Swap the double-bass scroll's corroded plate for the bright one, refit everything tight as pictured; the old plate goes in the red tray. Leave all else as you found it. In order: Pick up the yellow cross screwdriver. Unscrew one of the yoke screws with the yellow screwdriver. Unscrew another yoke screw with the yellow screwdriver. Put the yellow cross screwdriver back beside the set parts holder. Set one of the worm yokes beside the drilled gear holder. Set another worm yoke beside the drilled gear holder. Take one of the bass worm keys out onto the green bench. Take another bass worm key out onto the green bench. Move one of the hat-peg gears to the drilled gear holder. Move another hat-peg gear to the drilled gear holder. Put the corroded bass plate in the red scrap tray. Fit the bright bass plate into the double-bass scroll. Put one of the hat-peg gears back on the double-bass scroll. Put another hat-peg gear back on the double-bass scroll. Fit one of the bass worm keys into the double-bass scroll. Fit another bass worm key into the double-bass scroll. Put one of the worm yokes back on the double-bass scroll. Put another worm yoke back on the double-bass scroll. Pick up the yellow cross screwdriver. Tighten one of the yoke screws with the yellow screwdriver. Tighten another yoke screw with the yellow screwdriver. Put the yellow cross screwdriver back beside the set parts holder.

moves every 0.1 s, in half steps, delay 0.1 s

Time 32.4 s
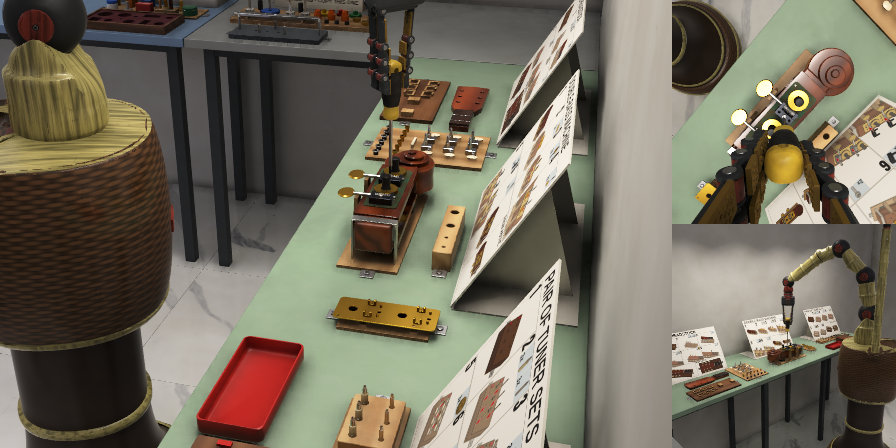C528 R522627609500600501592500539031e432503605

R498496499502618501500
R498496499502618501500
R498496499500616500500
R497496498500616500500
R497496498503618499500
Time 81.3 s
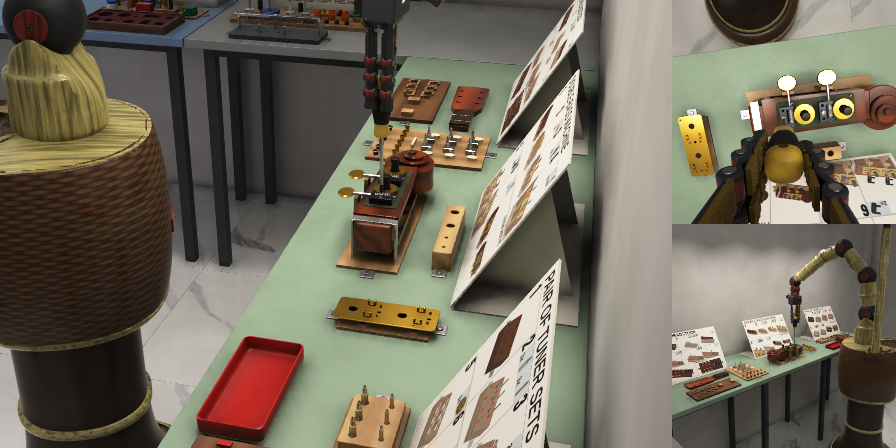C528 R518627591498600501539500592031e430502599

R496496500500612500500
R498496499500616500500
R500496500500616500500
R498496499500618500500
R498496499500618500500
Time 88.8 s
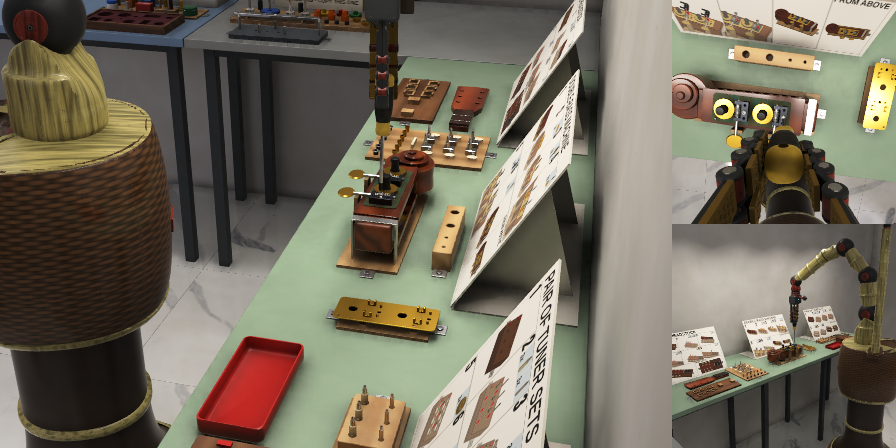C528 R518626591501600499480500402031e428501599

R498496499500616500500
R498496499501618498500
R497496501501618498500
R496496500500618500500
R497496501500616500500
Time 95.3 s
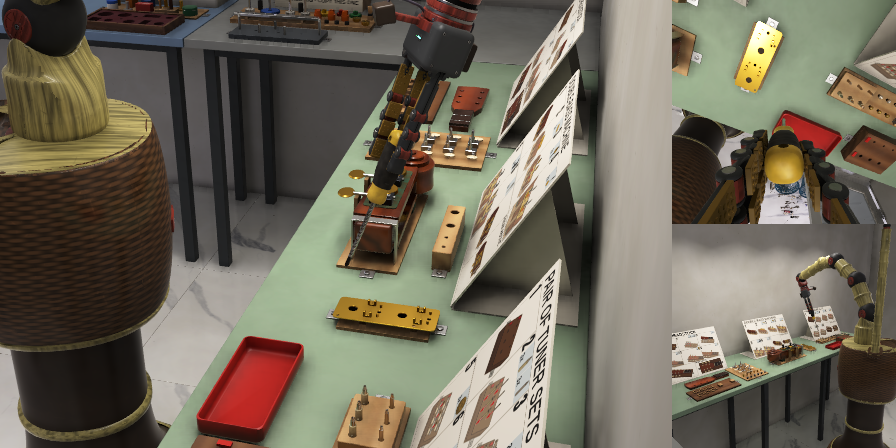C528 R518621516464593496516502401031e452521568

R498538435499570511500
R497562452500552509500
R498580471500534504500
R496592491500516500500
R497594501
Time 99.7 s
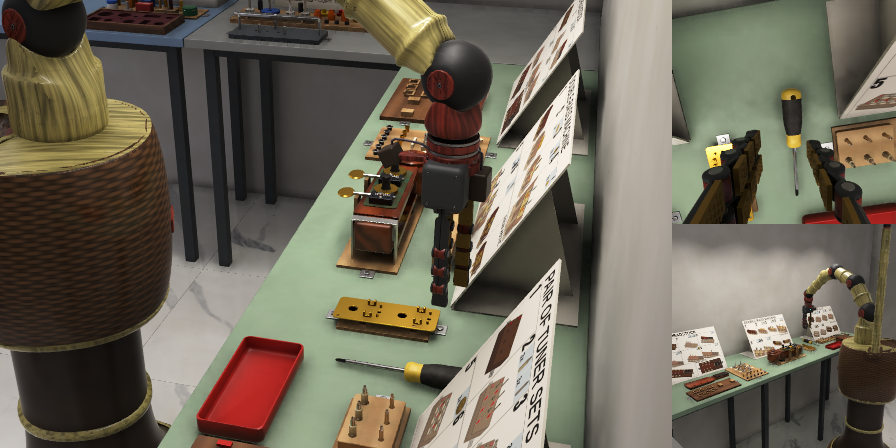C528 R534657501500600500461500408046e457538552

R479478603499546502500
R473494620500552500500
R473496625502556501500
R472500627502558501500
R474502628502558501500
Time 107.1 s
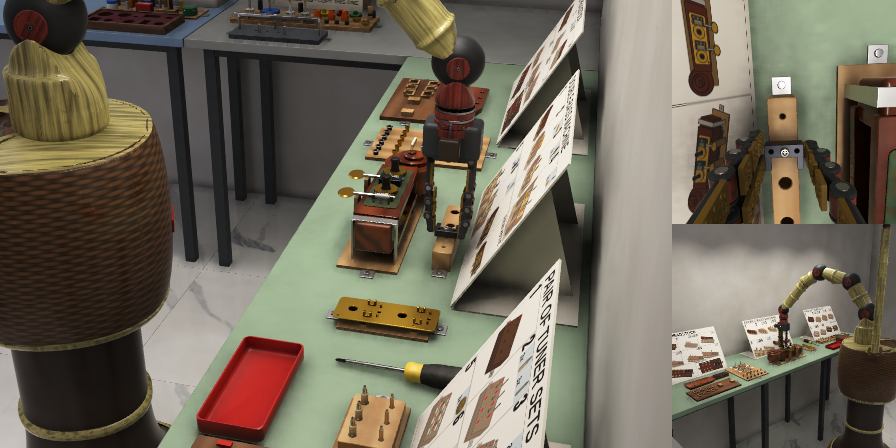C528 R545681583499600500404499526039e469539593

hold
R497496501
hold
hold
hold
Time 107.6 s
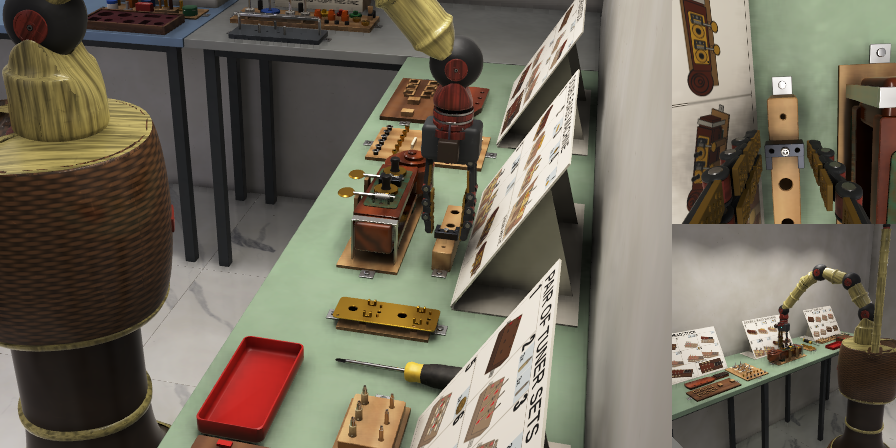C528 R545681583500600500404500526046e469539593

hold
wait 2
R496494502
hold
R497496501
hold
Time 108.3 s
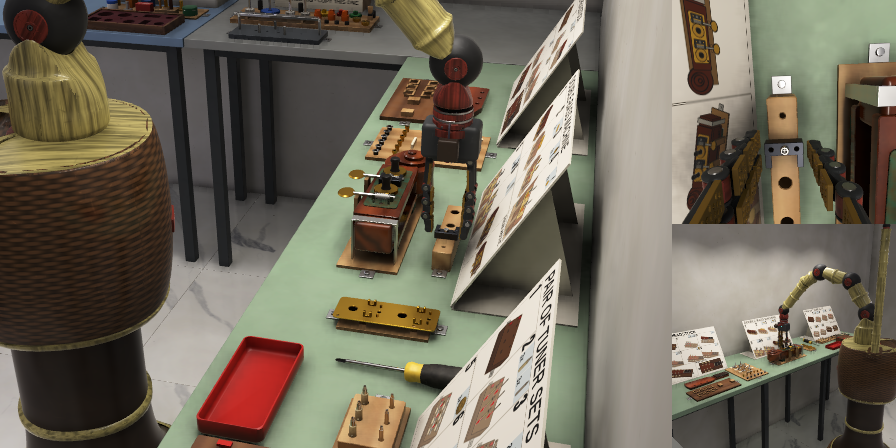C528 R545681584500600500404500526046e469539593

hold
R497474501
R496450502
R493424505500500500500
R486414513
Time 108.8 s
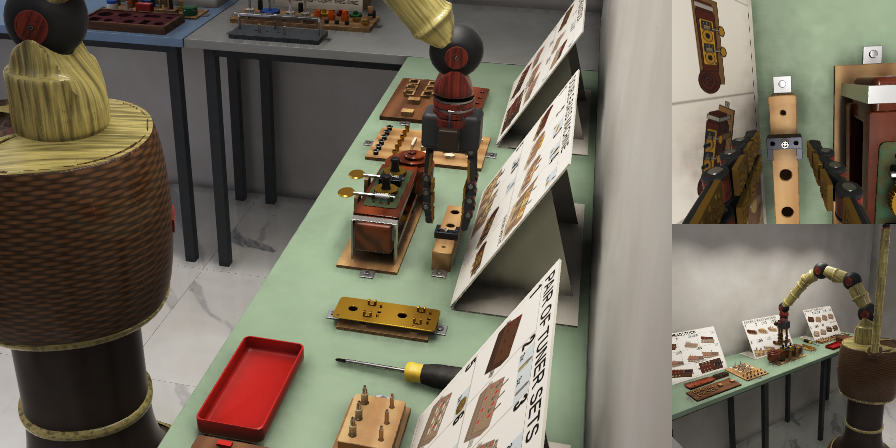C528 R545675584500600500404500526046e467536593

R475418527
R461438545
R441464563
R431480578
R426492582499498502500
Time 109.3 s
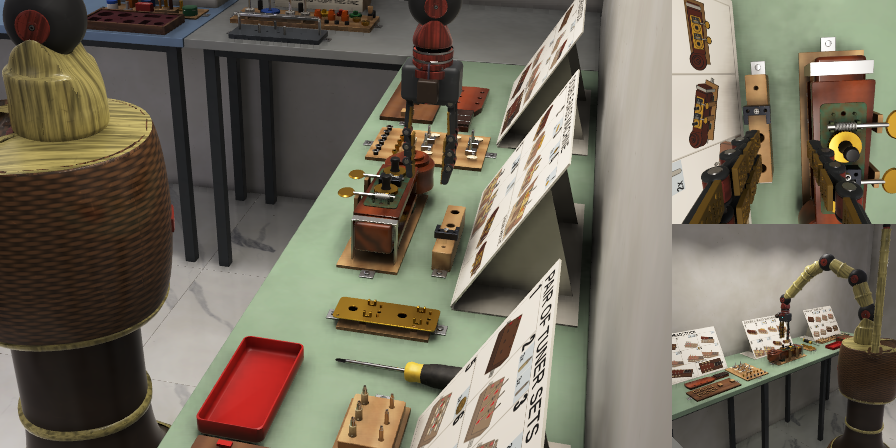C528 R535660595500600500404500526046e456523598

R431498578
R448504556502498501500
R468508532
R487508511
R496502502
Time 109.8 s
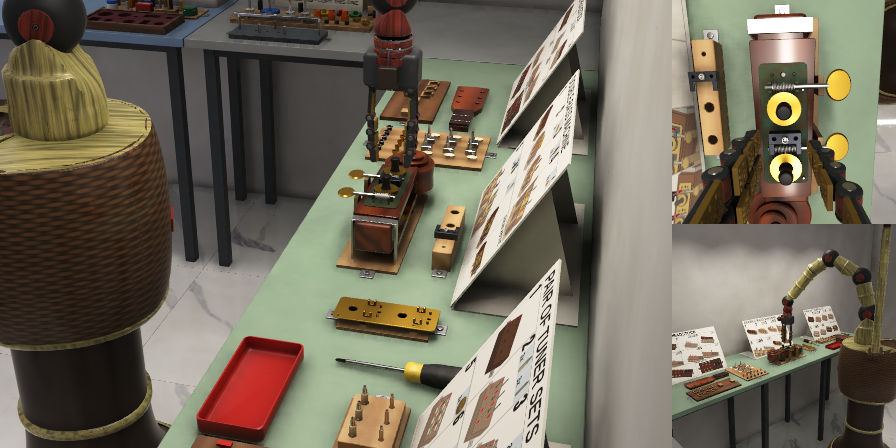C528 R522661610500600499403500525046e448517606

hold
hold
hold
hold
R499498497
hold
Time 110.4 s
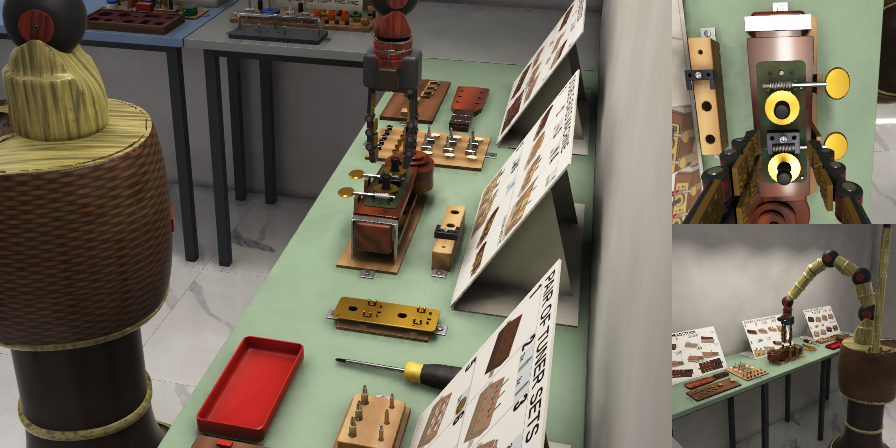C528 R522661610500600500403500525046e448517606

hold
hold
R497510498
R498524496
R498532496
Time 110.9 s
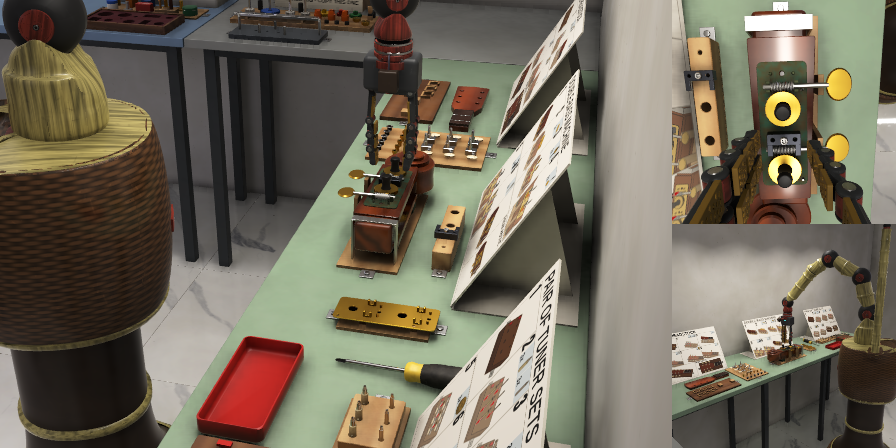C528 R522663610499600500403499525046e448517606

R501528498
R497520498
R497510498
hold
R498498499
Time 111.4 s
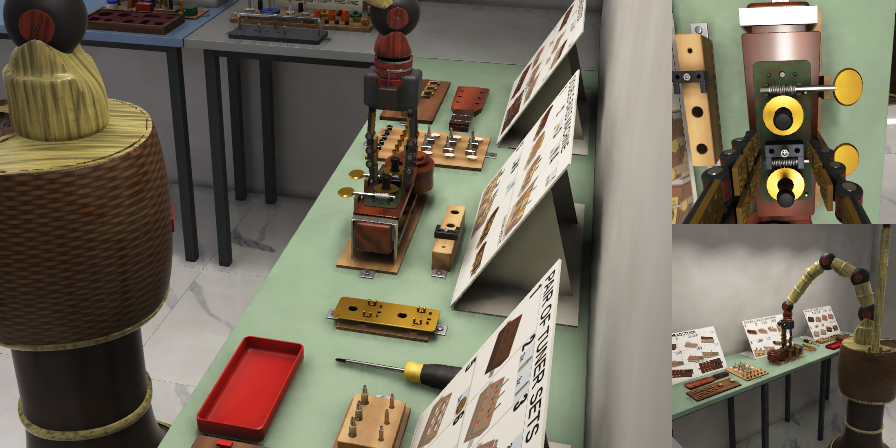C528 R522669609499600500403499525046e452521606

R498498499500500500486
hold
hold
hold
hold
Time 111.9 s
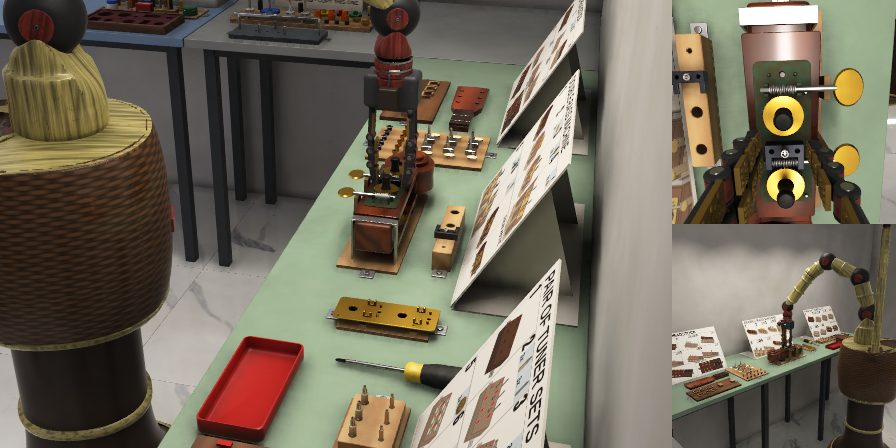C528 R522669609499600500403499525041e452521606

R498496499
hold
hold
R498496499500500500504
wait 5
R498478499
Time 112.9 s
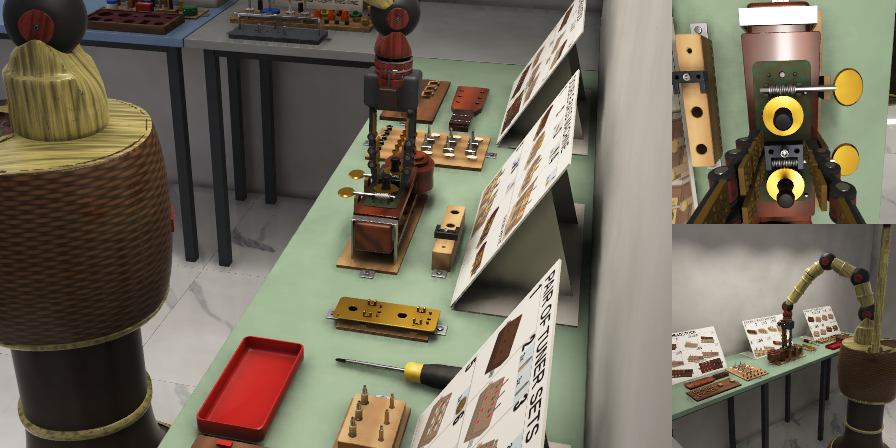C528 R522669609499600500403499525039e452521606

R498458499
R500444496
R502446488
R516460472
R526482455
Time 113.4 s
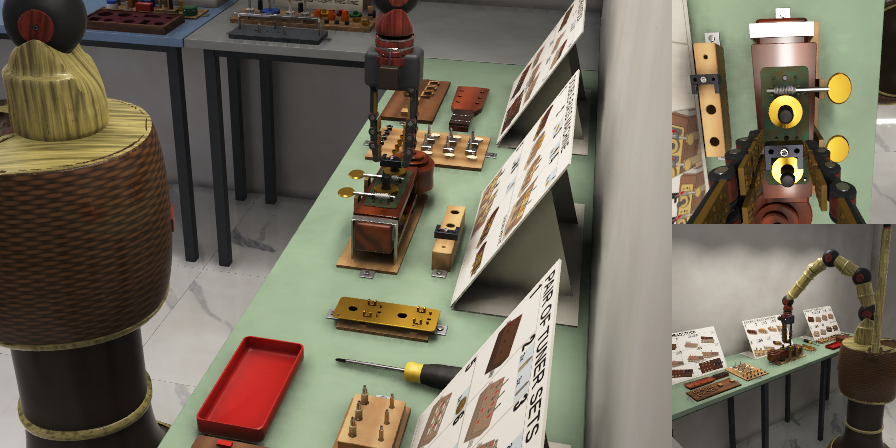C528 R523658608500600500403500525039e447517606

R538502432
R553508415
R557510404
R554512404499502497500
R545520420
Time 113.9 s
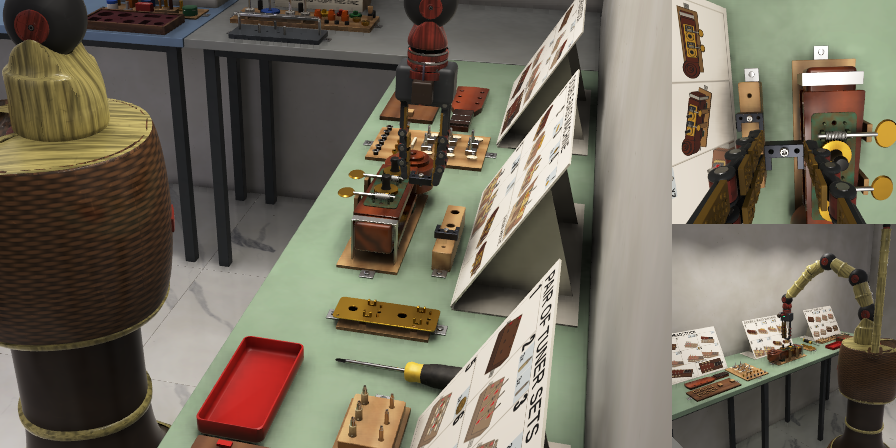C528 R536660588499600501403498525039e455522597

R535530439
R522548462
R512560479
R504556493
R500542500
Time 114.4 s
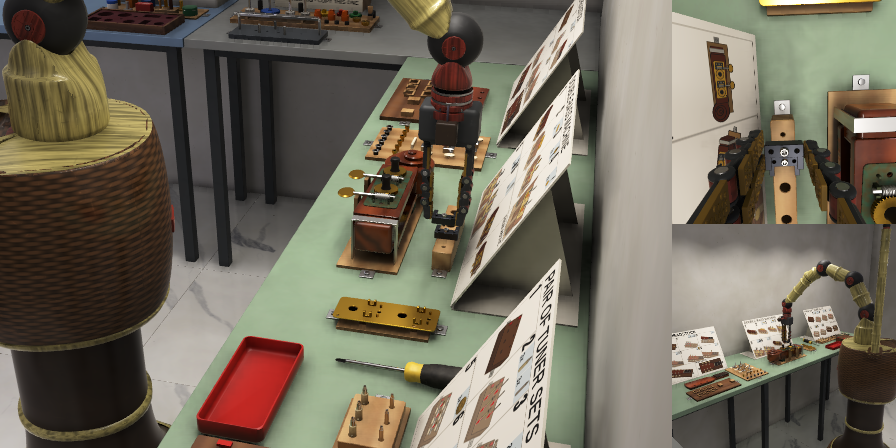C528 R543672575499600501403499526039e464532589

R496520502
hold
hold
hold
hold
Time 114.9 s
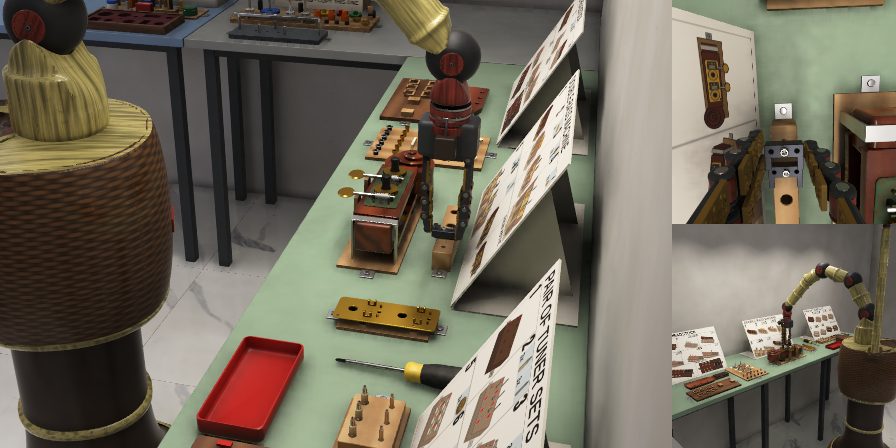C528 R543676575500600500403500526039e466535588

hold
R498496503
hold
R498496503
hold
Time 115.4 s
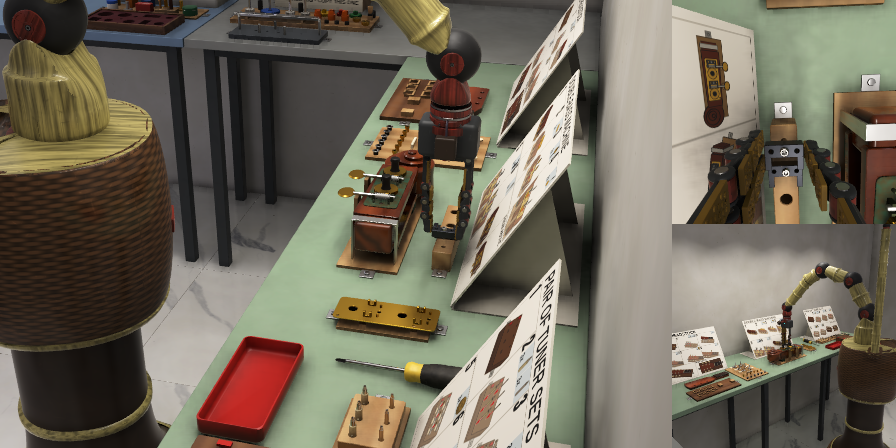C528 R543677575500600500403500526039e466535589

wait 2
R499510502
R498524503
R498524503
R499510502500500500510
R497502501500500500507
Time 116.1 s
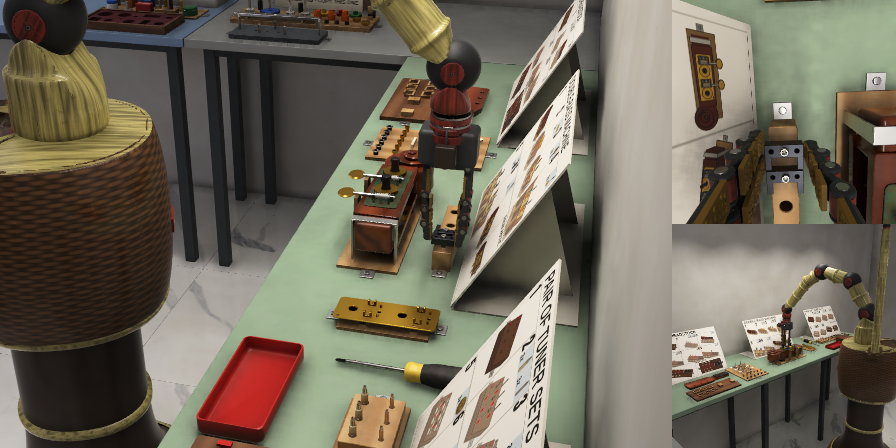C528 R543681576499600500403499526039e468538589

hold
hold
hold
hold
hold
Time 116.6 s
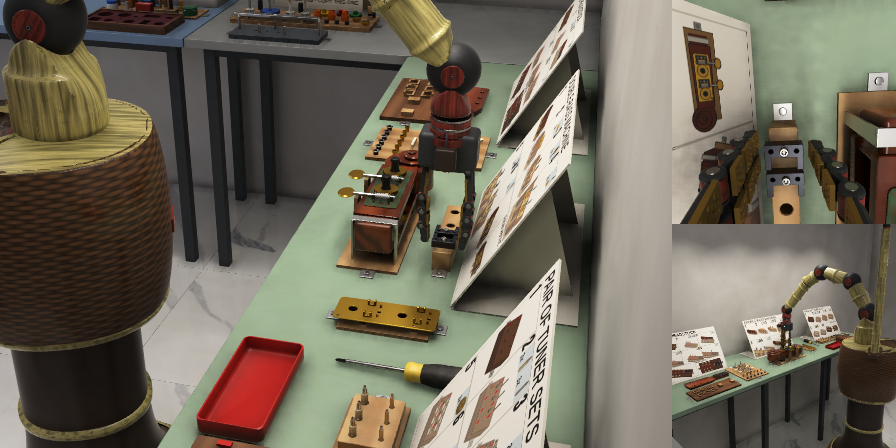C528 R543681576499600500403499526047e468539589

hold
R497474501
R497450501
R496422502500498500500
R491410508500494500500
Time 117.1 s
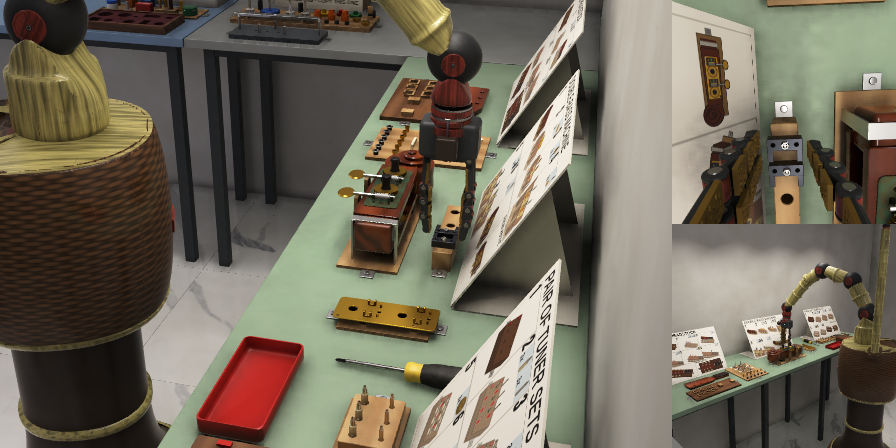C528 R543675576500600500403499526046e466536589

R483414518500482500500
R471432532499466502500
R455458551499448502500
R445476565500432500500
R436490572499422502500
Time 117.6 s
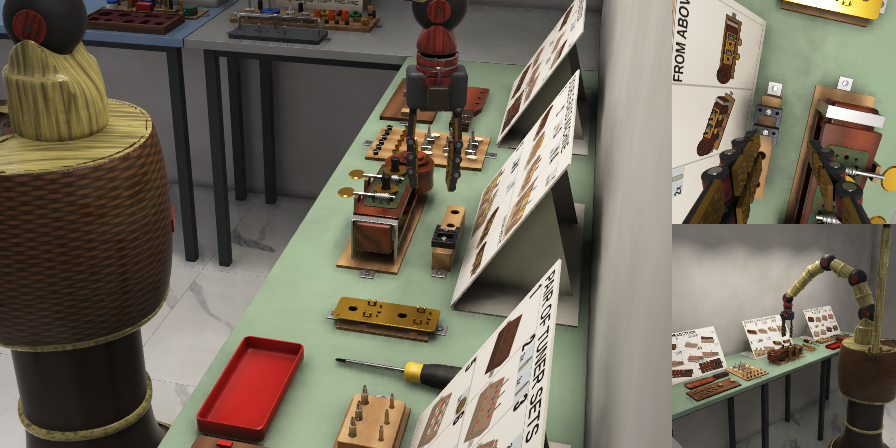C528 R536659584500600500400500496046e456523593

R435494574499420502500
R433498574501418503500
R434498575502418501500
R434496575502418501500
R434498573502420501500
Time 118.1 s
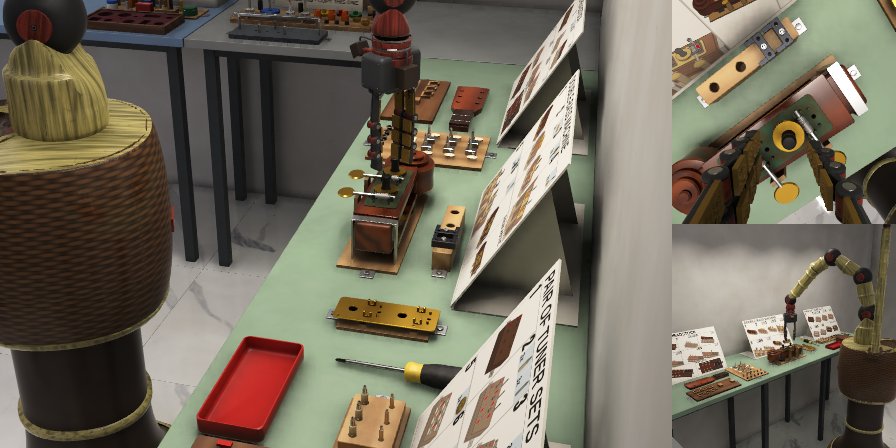C528 R520658604500600500429500429046e445515603

R441504563501430503500
R453514551501442503500
R472524533502462501500
R487528515502482501500
R494518503
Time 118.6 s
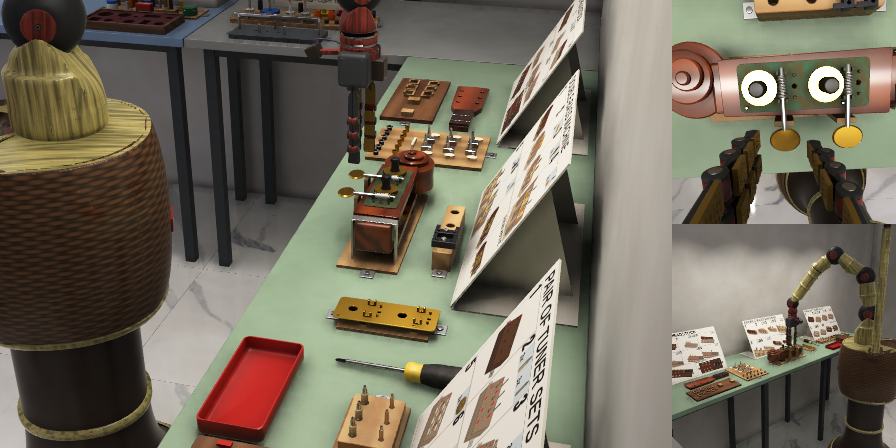C528 R508662618500600499474499404046e440513610

hold
R498496496501500498500
hold
hold
hold
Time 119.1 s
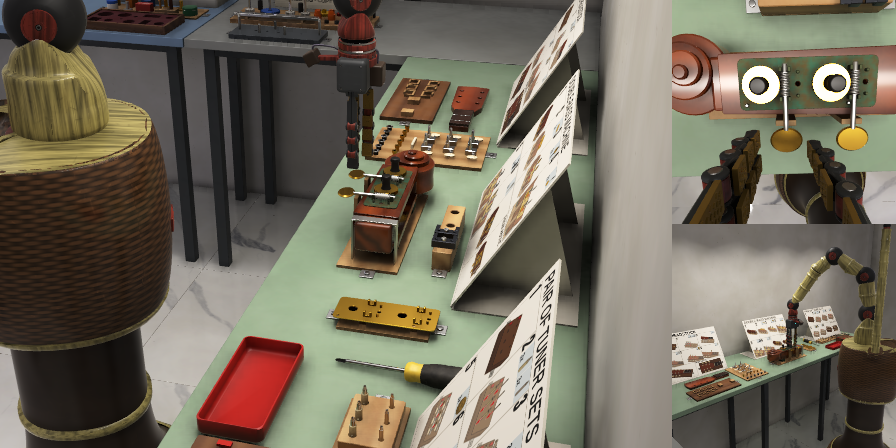C528 R508664618500600500475500403046e441514610

hold
R499498497
hold
R498496496
R498496496
Re518500501
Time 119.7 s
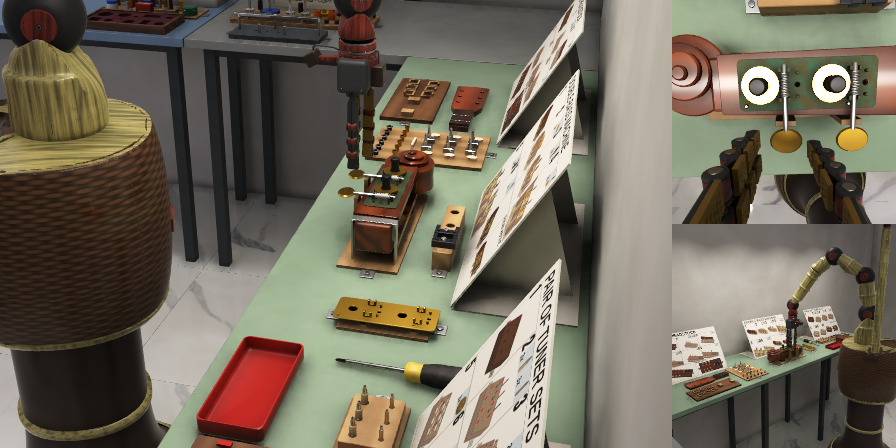C528 R508664618500600500475500403046e441514610

hold
R499504497
R499514497
R498524496
R498526496
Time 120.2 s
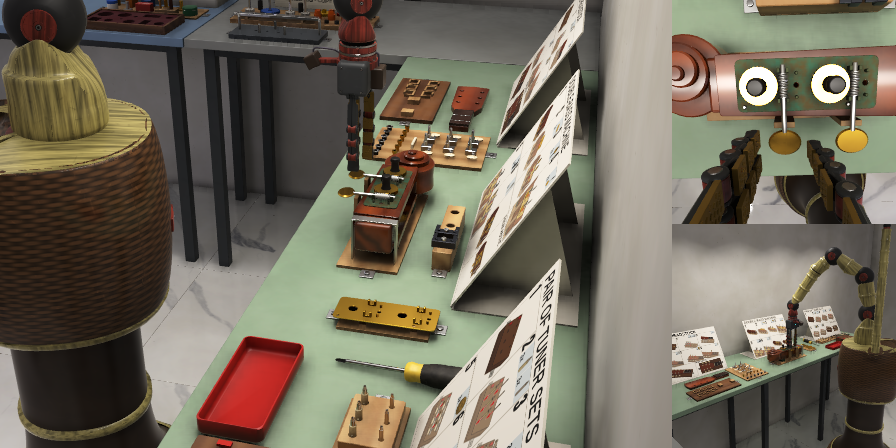C528 R508665617499600500475500403046e442514610

R498520496
R498512496
R499504497
R498500499
hold
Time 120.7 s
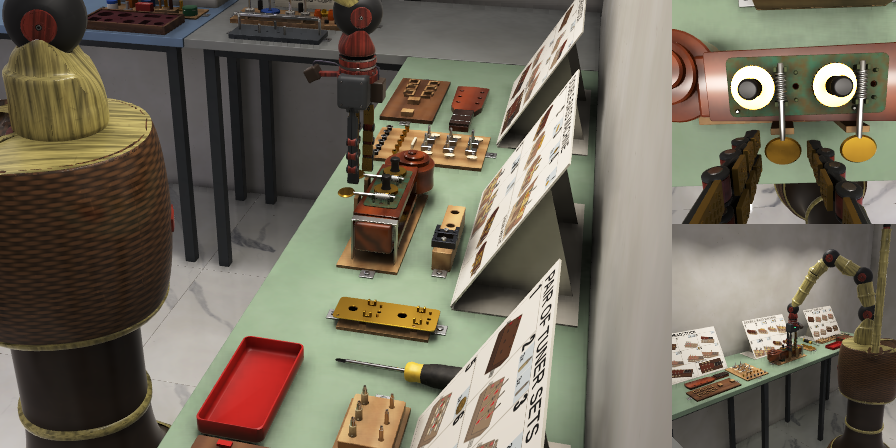C528 R508671617499600500475500403046e445517610

R498498499500502500484
hold
hold
hold
hold
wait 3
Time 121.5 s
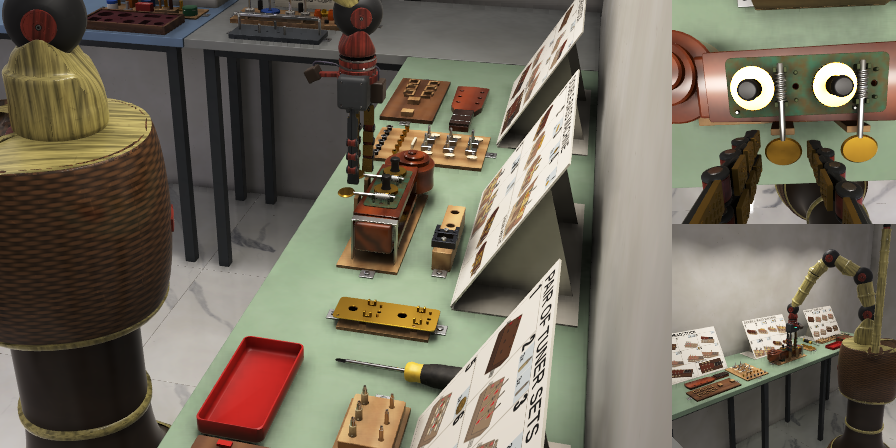C528 R508671617499600500474500403046e445517610

hold
hold
hold
hold
hold
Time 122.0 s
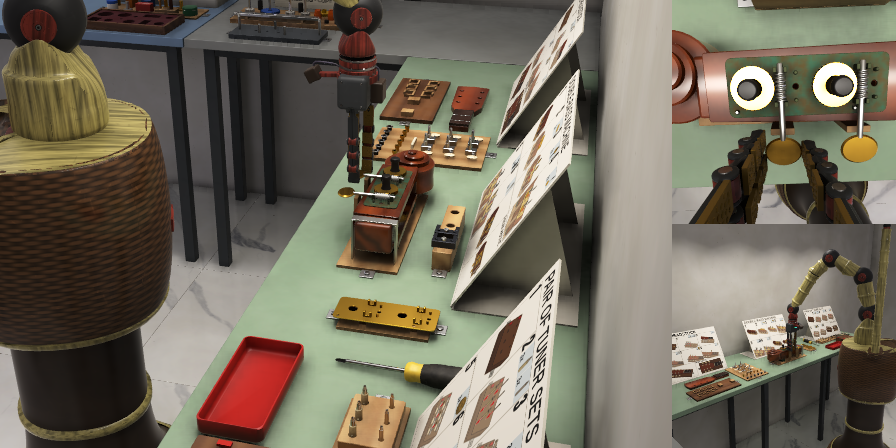C528 R508671617499600500474500403035e445517610

hold
R497476498500496500500
R493458501500490500500
R486450504500472500500
R476458505500452500500
R475470507500442500500
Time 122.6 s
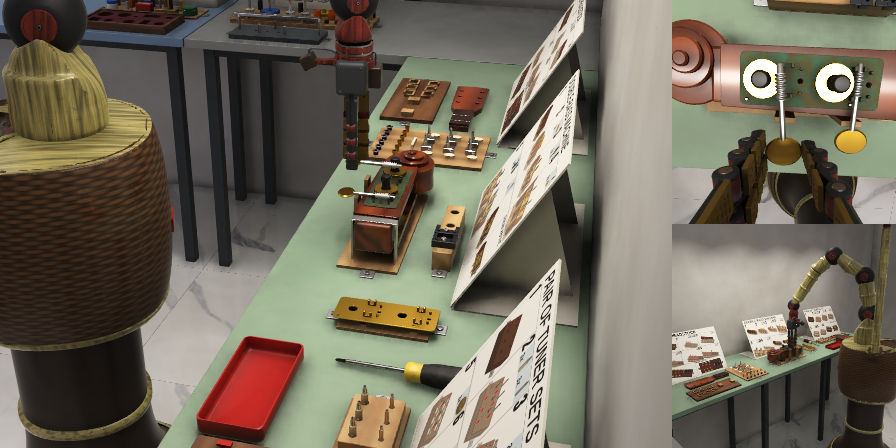C528 R506663618500600500488500401035e441513610

R475482507500438500500
R478490506500438500500
R481494505500438500500
R484498505500438500500
R486502504503438499500
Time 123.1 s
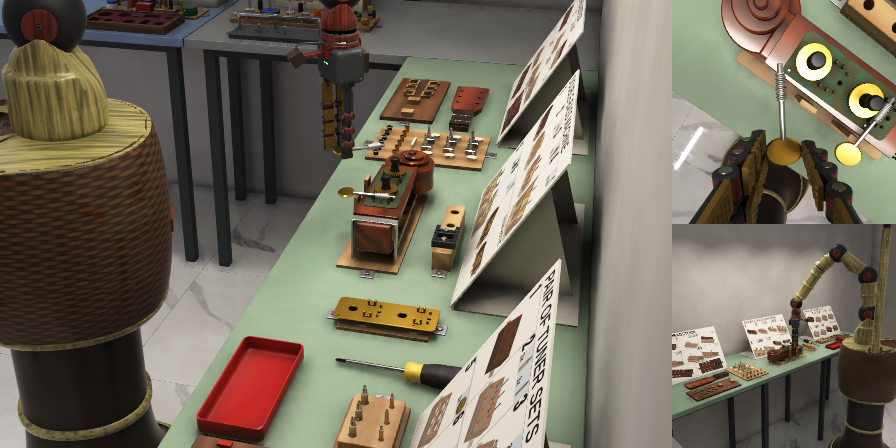C528 R501660620500600500543500410035e435509610

R487506502503438499500
R490510501502438497500
R492516502502438497500
R495524502504438498500
R496538500503444499500
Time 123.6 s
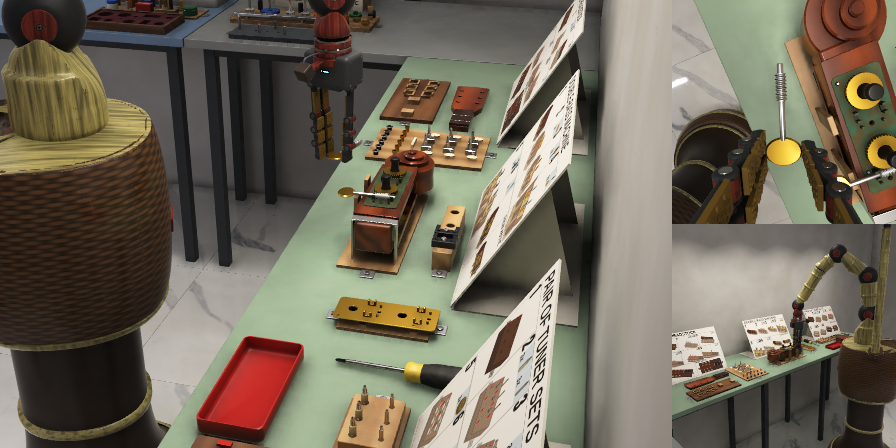C528 R498664621501600502585500448035e435510611

R496554500503452499500
R496574500501470498500
R498584499501488498500
R498570499
R498548499
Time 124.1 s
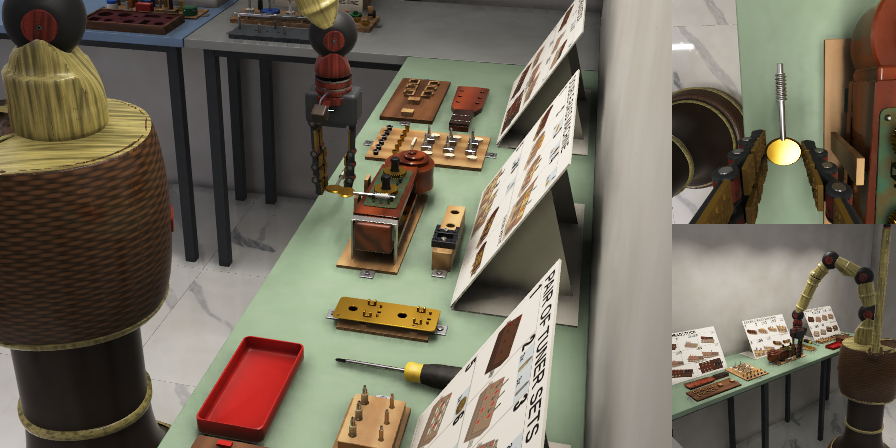C528 R498682621500600504597501475035e446520612

R497520498
R497504498
hold
hold
R499506497
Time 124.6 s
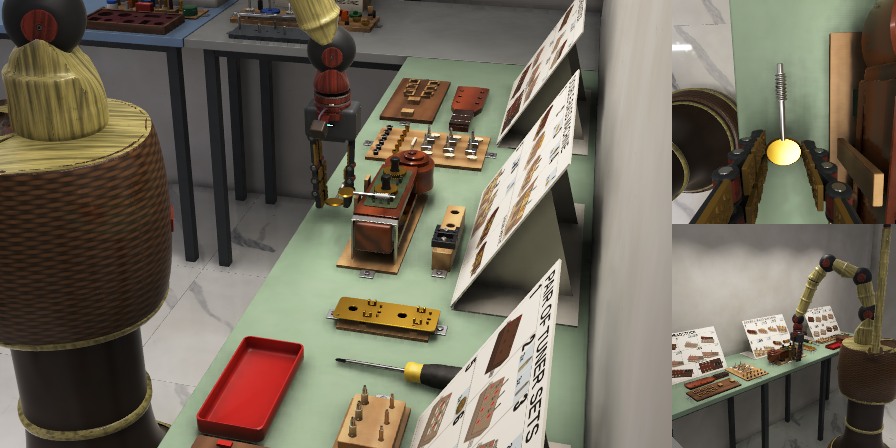C528 R498687621501600504597500475035e449524612

R499516497
R498520499
R498516499
R497512498
R497508498500500500511
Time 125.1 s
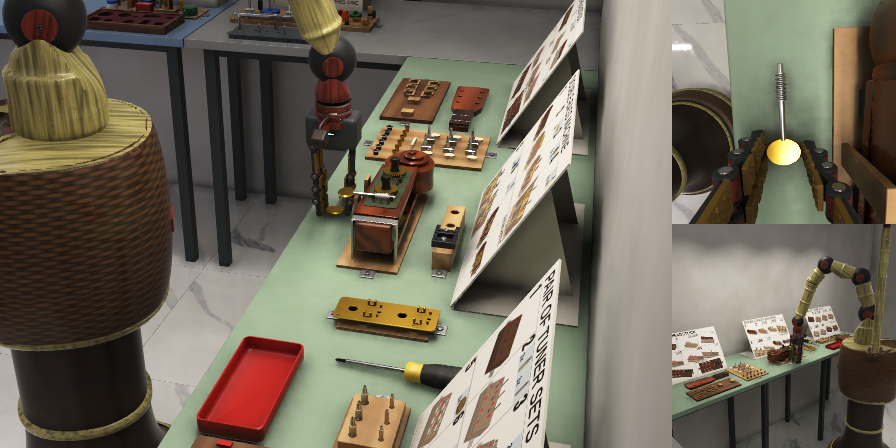C528 R498691621500600504597501475035e452527612

hold
hold
hold
hold
hold
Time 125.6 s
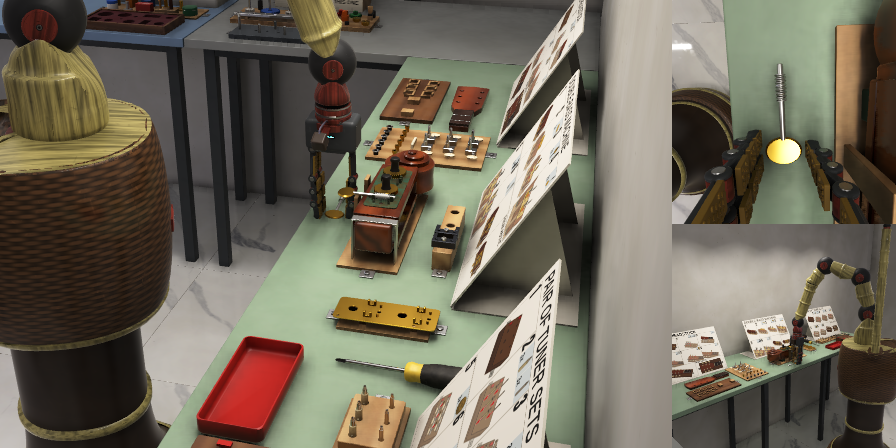C528 R498692621500600504597501475046e453528613

hold
hold
R499478497
R499454497
R498424499
R497406498
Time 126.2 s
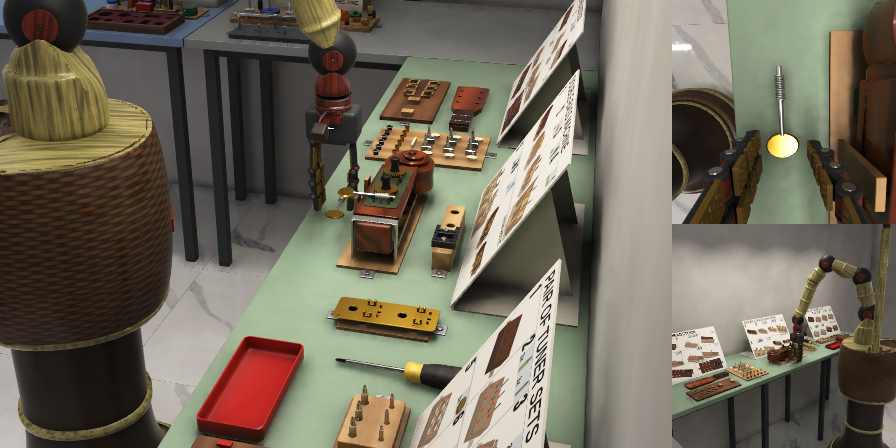C528 R498686621500600504597501474046e450525612

R500402496500504500500
R500412491500514500500
R504434481499534502500
R505458471499554502500
R507478463499568502500
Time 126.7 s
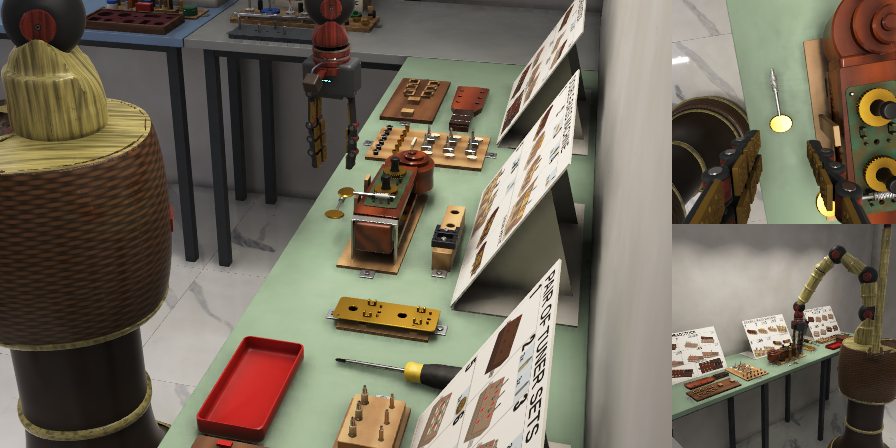C528 R498665619502600503591500458046e436511610

R508486461499576502500
R509490459499578502500
R509494459499578502500
R508496458498578503500
R507496460498578503500
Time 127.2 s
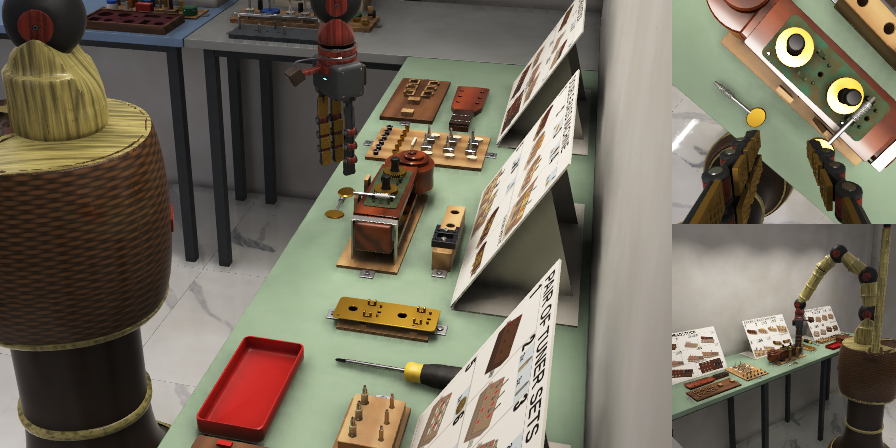C528 R501663609502600501543501410046e435510606

R507498460499578502500
R507498463499574502500
R506500469499560502500
R504500477500544500500
R500500488500524500500
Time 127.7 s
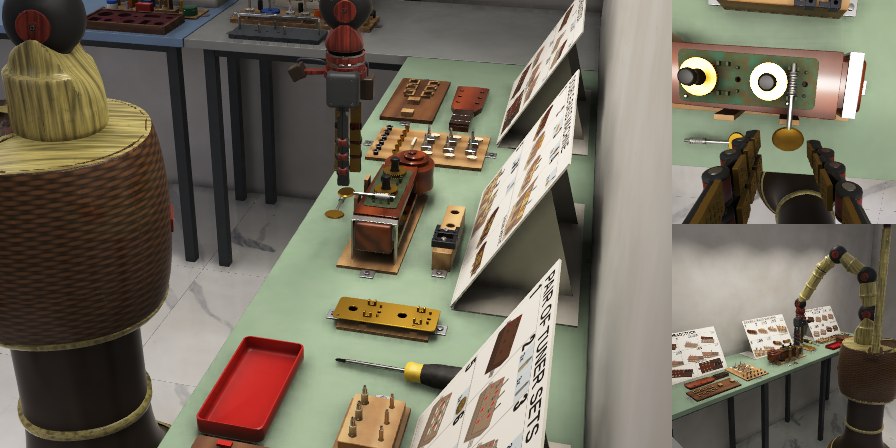C528 R503663600499600500481500402046e438511602

hold
hold
hold
R498498499
R498504499
